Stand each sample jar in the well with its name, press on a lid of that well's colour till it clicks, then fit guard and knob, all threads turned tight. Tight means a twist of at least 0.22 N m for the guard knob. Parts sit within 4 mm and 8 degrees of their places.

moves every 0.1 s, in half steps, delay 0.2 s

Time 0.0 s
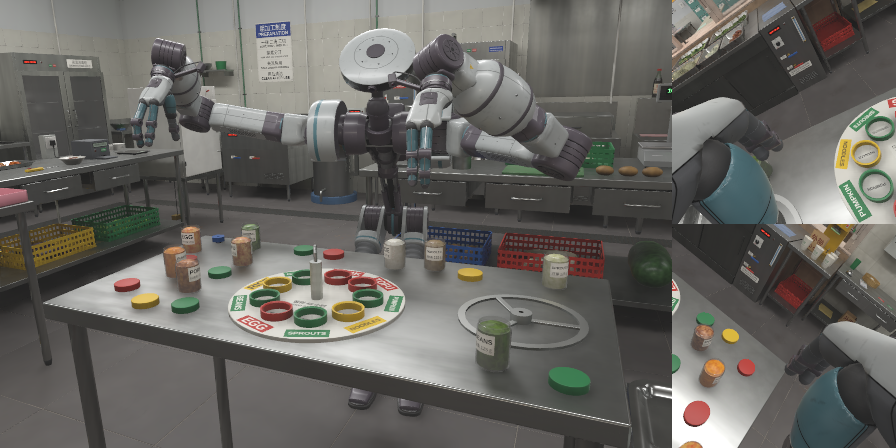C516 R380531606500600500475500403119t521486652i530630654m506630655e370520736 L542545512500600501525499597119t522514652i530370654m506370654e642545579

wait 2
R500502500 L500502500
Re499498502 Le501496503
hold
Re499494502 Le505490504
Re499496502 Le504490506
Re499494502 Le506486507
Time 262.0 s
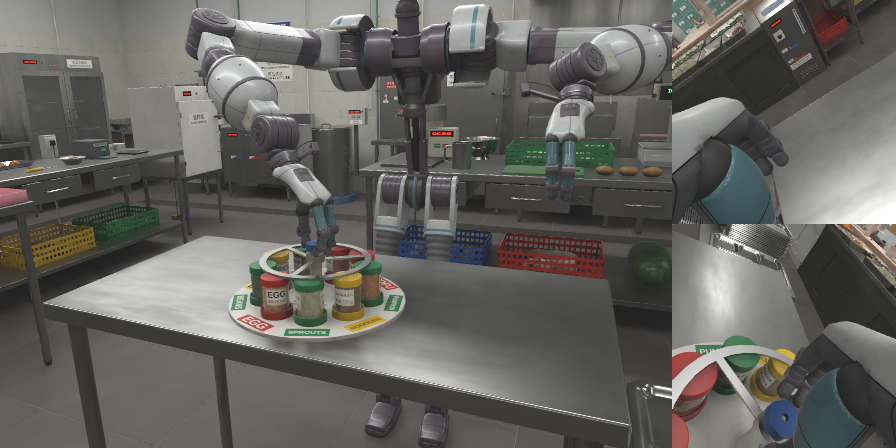C516 R488580511500600499561500421051t521523653i530593655m506593654e417469613 L608552501500600500538500593075t521489653i530395655m506394655e712481593

R498498499500448500500
R500502500501444498500
R502502501500440500500e518556484
R501500498500428500500
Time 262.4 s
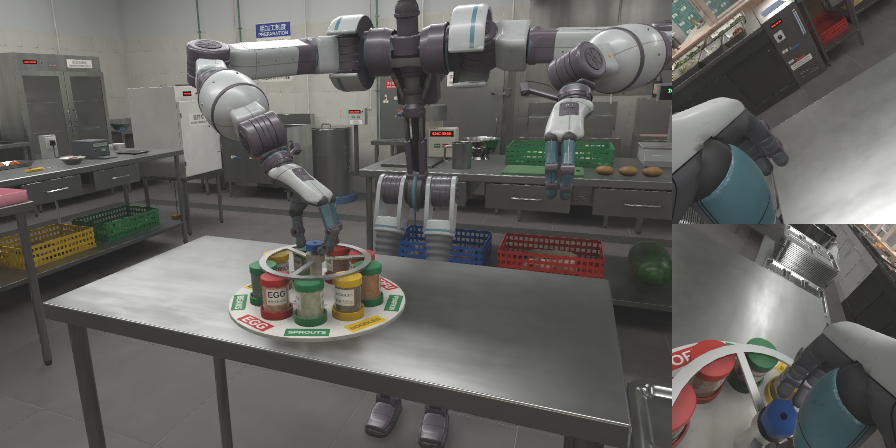C516 R487580511500600500584500446051t521523653i530593655m506593654e415487616 L608552501500600500538500593075t521489653i530395655m506394655e712481593

R501500498500418500500e550536450
R501502498501408503500
R501500498501400503500e583512422
R502504501501396503500
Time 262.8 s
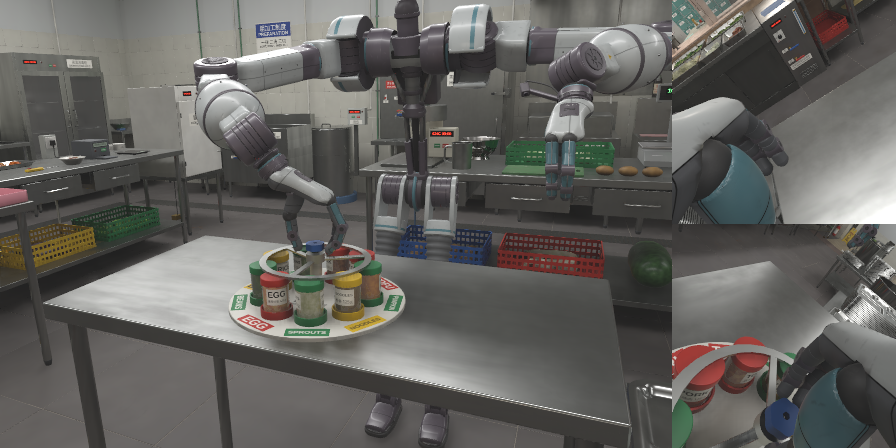C516 R487580511501600499600499501051t521523653i530593655m506593654e424496607 L608551501500600500538500593075t521489653i530395655m506394655e712481593

R503500499500396504500e600496419
R501500498502396505500
R501498498501396507500e599482431
R500502500501396507500
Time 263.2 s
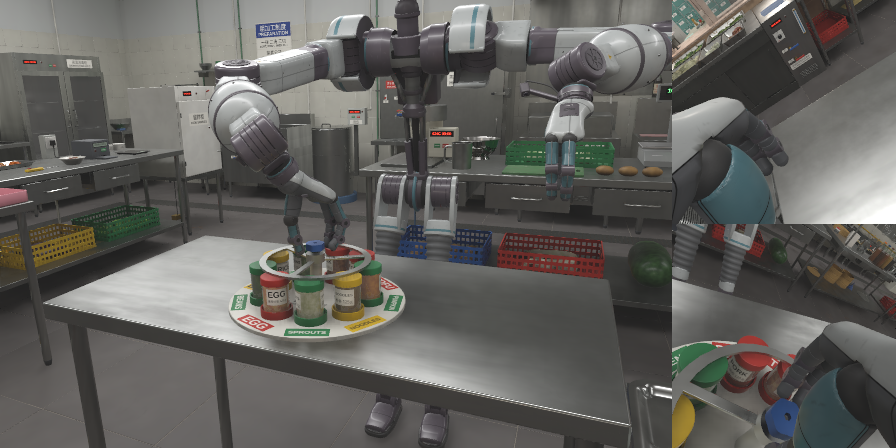C516 R488580511502600499572499569051t521523653i530593655m506593654e443497592 L608551501500600500538500593075t521489653i530395655m506394655e712481593

R499498497499400506500e569476456
R499498497499420506500
R499498497499444506500
R498500499500470504500
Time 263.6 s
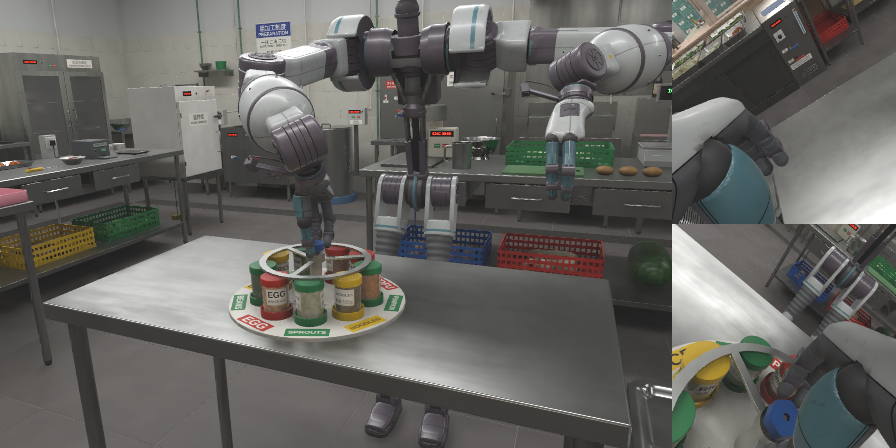C516 R488580511502600500512500599051t521523653i530593655m506593654e456493583 L608552501500600500538500593075t521489653i530395655m506394655e712481593

hold
hold
hold
R499498497499500502500t500501500i500498500m500499500
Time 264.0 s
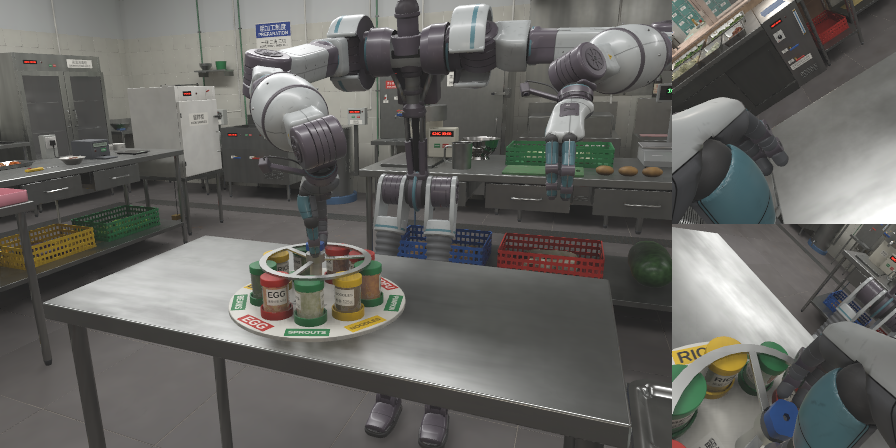C516 R488581511501600500499500600051t521523653i530593655m506593654e458493582 L608552501500600500538500593075t521489653i530395655m506394655e712481593

Rt500504500i500495500m500495500
R500500500t500508500i500492500m500492500
Rt500510500i500490500m500490500
R500500500500502500500t500510500i500489500m500489500
Rt500502500i500494500m500495500
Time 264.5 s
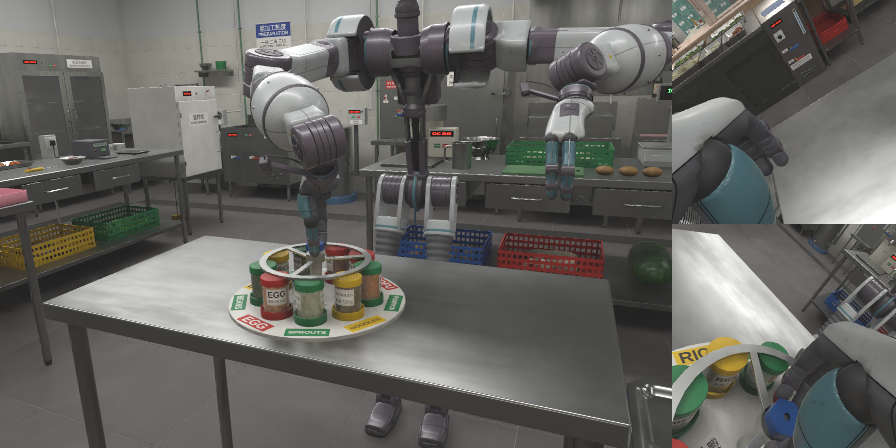C516 R488580511500600500499500600039t521528653i529587655m506587654e458493582 L608552501500600500538500593075t521489653i530395655m506394655e712481593

R500500500t500499500i500497499m499500500
R500502500500504500500t502512497i500490497m500497498
R501500498500516500500t503526492i500482494m500492496
R499500497500534500500t503528492i500481494e489502506
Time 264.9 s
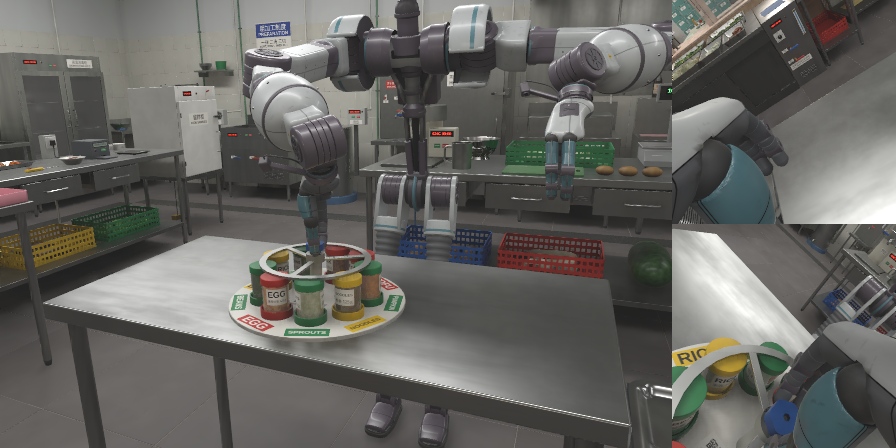C516 R488580511500600500500500600034t521529653i530584655m506582655e458493582 L608551501500600500538500593075t521489653i530395655m506394655e712481593

R500500500500562500500t503524494i499482495
R500500500498588499500t503525493i499481494m501491497e451514529
R498500499499600497500t503529491i499479493m501490497
R498498499499604497500t503532490i499477493e415512555
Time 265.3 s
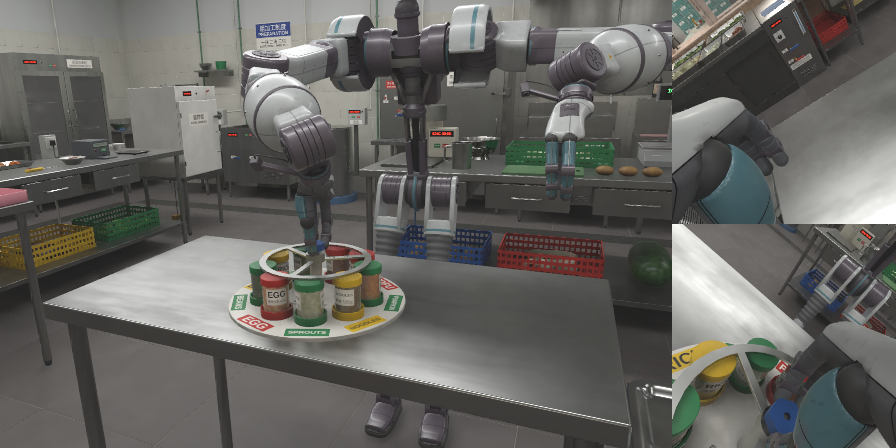C516 R488581511499600500533500594030t521532653i530583655m506581654e452495585 L608552501500600500538500593075t521489653i530395655m506394655e712481593

R498500499499604497500t504534489i499476492m500489496
R498500499499604497500e399504574
R498498499497604497500i499475492
R498498499497602497500e408488583
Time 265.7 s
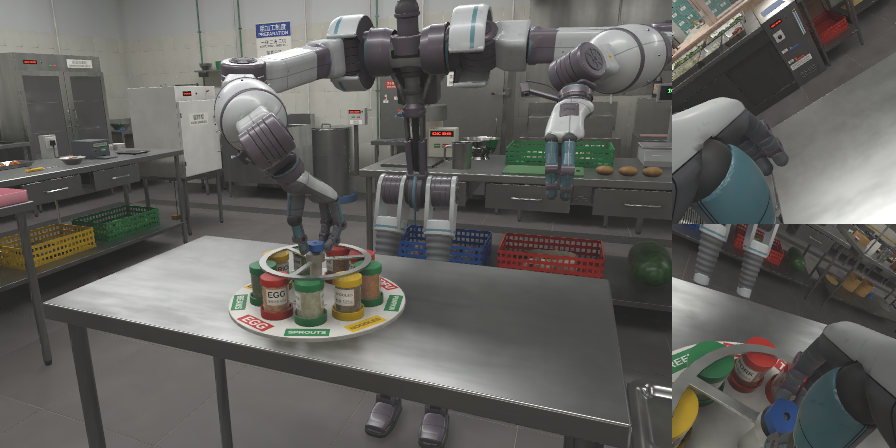C516 R488581511498600500588501547030t521532653i530583655m506581654e434497598 L608551501500600500538500593075t521489653i530395655m506394655e712481593

R499498497497596497500
R499498497497590497500e436466562
R499498497496580498500
R499498497496568498500
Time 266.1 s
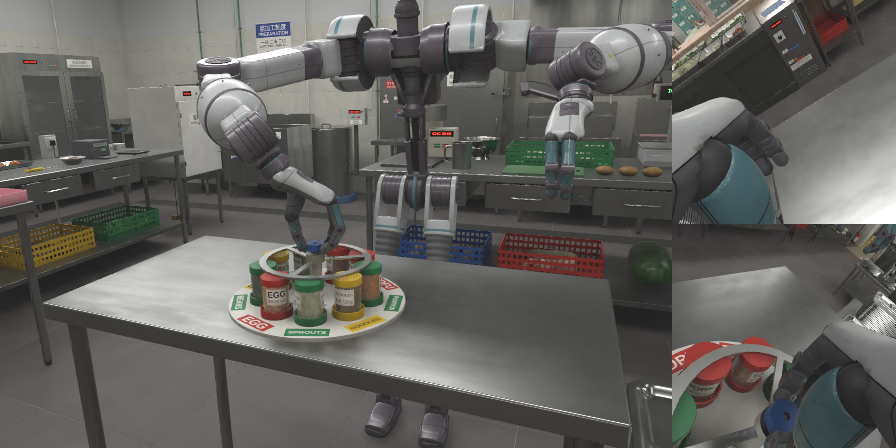C516 R488581511499600501597501477029t522532653i531583655m506581654e418492612 L608551501500600500538500593075t521489653i530395655m506394655e712481593

R499498497496558498500e482442516
R500498496498554499500e497416497
R500498496497548501500
R499498497497542501500
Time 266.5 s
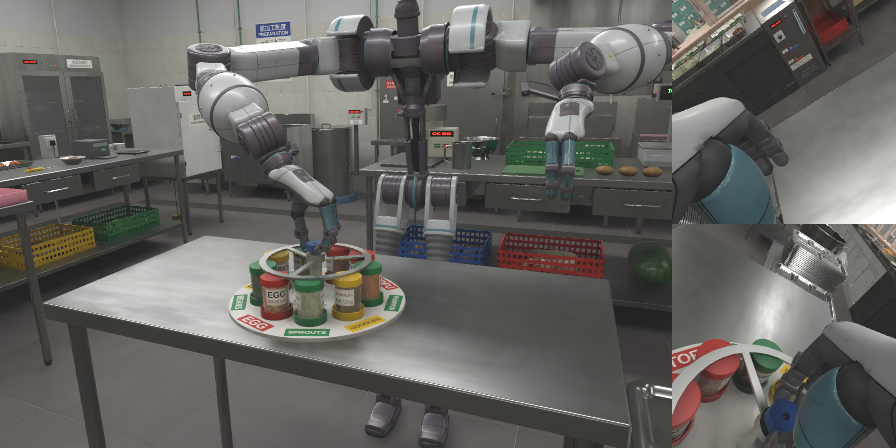C516 R488581512500600501575500434029t522532653i531582655m506580654e414479615 L608551501500600500538500593075t521489653i530395655m506394655e712481593

R499498497498538499500e510452491
R499498497500536500500e500488500
R499498497499536502500
R499500497497542501500
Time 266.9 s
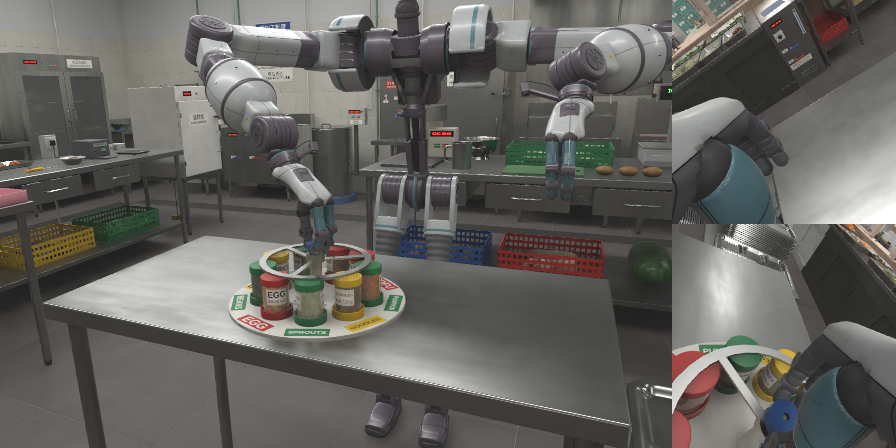C516 R488581512500600501552500414029t522532653i531582655m505580654e416469614 L608551501500600500538500593075t521489653i530395655m506394655e712481593

R499500497497552501500
R499500497497562501500
R499498497499570502500e506544496
R499500497500584500500t502534488e523538477
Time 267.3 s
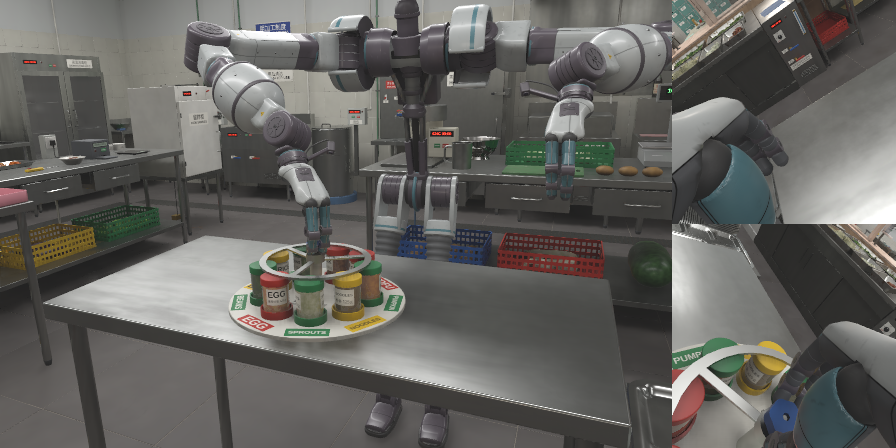C516 R488581512500600501520501402029t522532653i531582655m505580654e414478616 L608551501500600500538500593075t521489653i530395655m506394655e712481593

R500500496499596502500
R499498497499602502500e551536446
R499498497499604502500
R499498497499604502500e570532434
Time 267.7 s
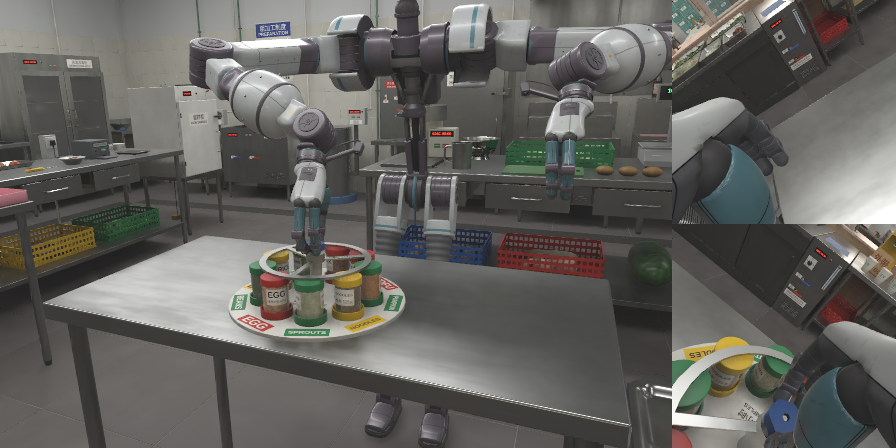C516 R488581511501600500459501409029t520531653i531581655m505580654e420486609 L608551501500600500538500593075t521489653i530395655m506394655e712481593

R498498499501596503500
R498498499503574503500
R498498499503548503500t506536488i498478492e541514470
R497498501501522503500
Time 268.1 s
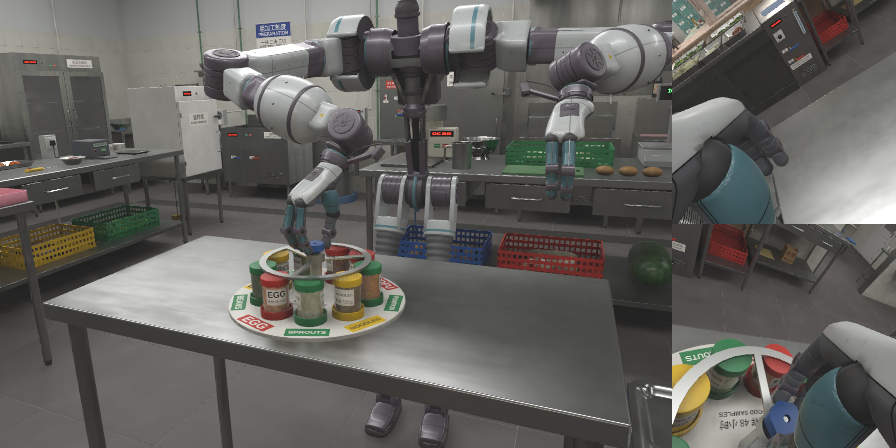C516 R488581511501600499409501458029t519531653i531580655m505580654e433494598 L608552501500600500538500593075t521489653i530395655m506394655e712481593

hold
hold
hold
Rt505524494i500485496m501494498
